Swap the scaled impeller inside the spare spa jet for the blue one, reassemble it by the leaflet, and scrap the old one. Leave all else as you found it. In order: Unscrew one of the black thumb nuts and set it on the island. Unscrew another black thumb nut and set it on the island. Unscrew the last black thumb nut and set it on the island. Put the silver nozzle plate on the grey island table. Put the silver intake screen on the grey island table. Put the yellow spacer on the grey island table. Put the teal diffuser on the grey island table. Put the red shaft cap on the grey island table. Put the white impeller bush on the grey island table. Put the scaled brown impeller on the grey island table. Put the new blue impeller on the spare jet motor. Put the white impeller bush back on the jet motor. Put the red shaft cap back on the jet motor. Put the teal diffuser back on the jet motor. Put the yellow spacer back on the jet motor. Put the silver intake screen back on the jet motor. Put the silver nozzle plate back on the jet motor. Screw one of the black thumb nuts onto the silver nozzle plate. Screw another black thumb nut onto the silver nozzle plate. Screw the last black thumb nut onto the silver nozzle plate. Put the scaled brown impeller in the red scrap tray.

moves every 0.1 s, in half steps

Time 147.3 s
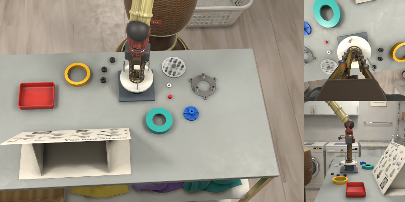C564 R503856454500600500400500504020e517713529

R499494502500500500490
R499484502
R499472502
R500458503
R500446503
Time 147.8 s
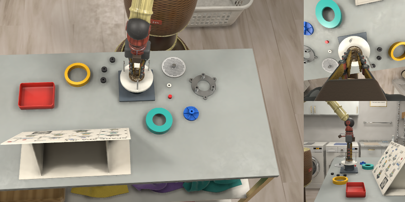C564 R503851454500600500400500504020e518711531

R499434502
R497430503
R496426502
R492428501
R471442493
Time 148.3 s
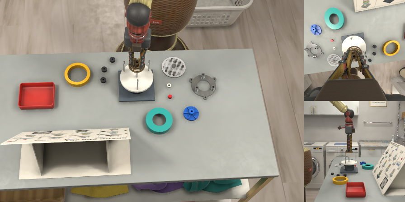C564 R502833454500600500400500504020e519704540

R444462485
R418482479
R402494475
R401510477
R405524478
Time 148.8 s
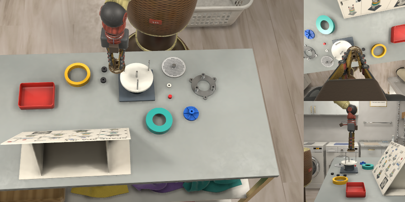C564 R481829448501600501400501504020e510707534

R415544479
R428564482
R442582487
R455590490
R464594492
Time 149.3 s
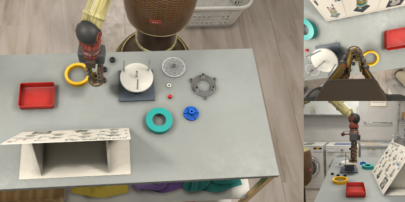C564 R462848443501600501400501504019e499720522

R468594494
R476588495
R484578497
R494562498
R502548501
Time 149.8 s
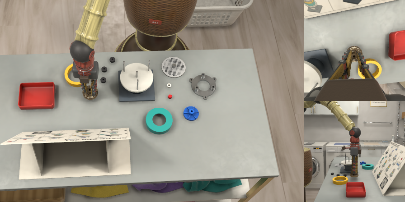C564 R455871441500600501400500504019e492733513

R505530504
R503516503
hold
R503498500
hold
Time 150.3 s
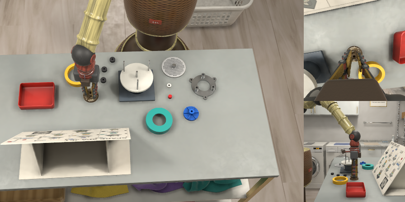C564 R456876441500600500400500504019e491736512

hold
R503498503500498500517
hold
hold
hold
R502496501
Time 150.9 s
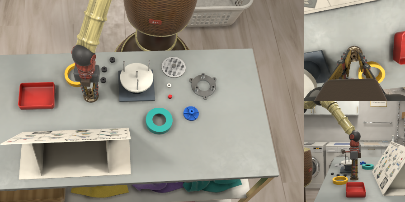C564 R456876441500600500400500503028e491736512

R502492501
R502480501
R502464501
R506442502
R514424502500502500500
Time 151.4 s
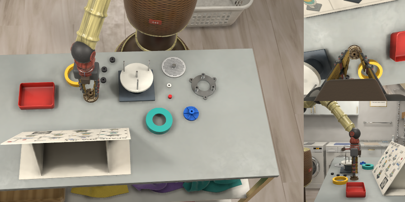C564 R456869441500600500400500503037e492732514

R530410497
R546408495
R562412490
R573420489
R581428486
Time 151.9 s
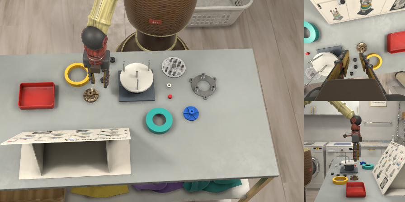C564 R469846439499600500400499504037e502719522

R586434487
R591442487
R595452485
R600470486
R601488485
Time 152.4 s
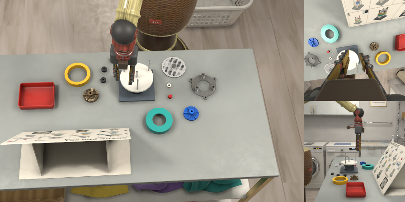C564 R494833435499600500400499504037e515712525

R602506483
R602518483
R601526485
R598528485
R597532486
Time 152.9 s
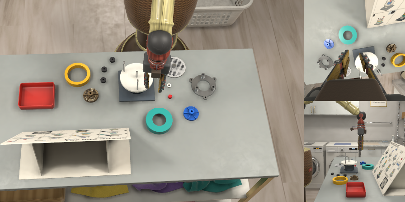C564 R522838430499600500400499504037e526715521

R594534487
R593536485
R593542485
R590548485
R583554487
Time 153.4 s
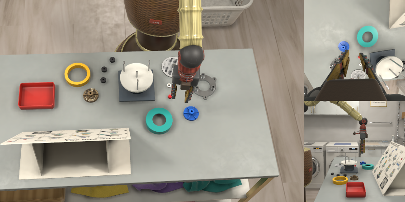C564 R548850425499600501400499504037e538723513

R570562490
R553566494
R530562497
R511554499
R502538501
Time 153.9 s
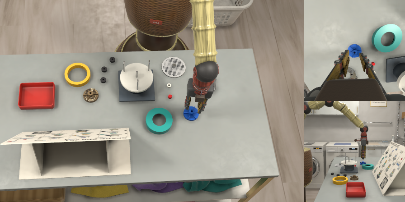C564 R561868423499600501400499504037e545733505

R497524503
R499508502
hold
R499496502
hold
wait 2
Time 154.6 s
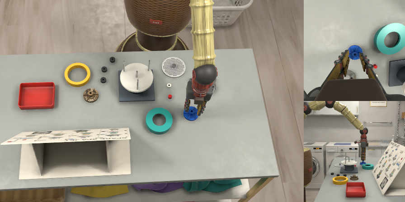C564 R561871423500600500400500504037e546735504

R497496503
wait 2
R495506503
R493516502
R495518503
R497512503
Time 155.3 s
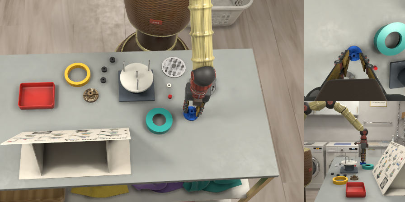C564 R560875423500600500400500504037e545737503

hold
hold
hold
hold
R499498502500500500476
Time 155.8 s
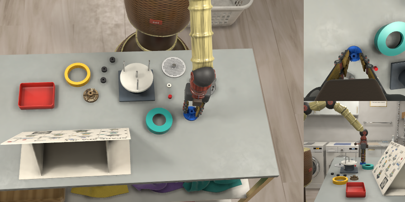C564 R560875423500600500400500504037e545737503

hold
hold
hold
hold
hold
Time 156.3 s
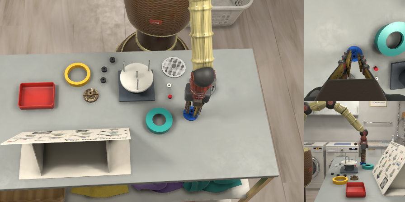C564 R560876423500600500400500504021e545738503

hold
hold
hold
R499496502498500499490
R497492503
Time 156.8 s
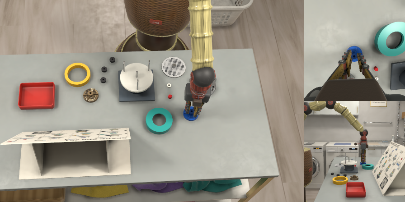C564 R560876423500600500400500504020e545738503

R497480503
R497464503
R492444506
R481428513
R462418522
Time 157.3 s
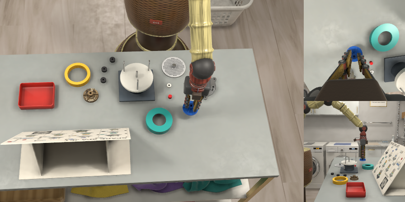C564 R557863425500600499400500504020e544730508

R444416534
R432416539
R432416539
R432418539
R430420540
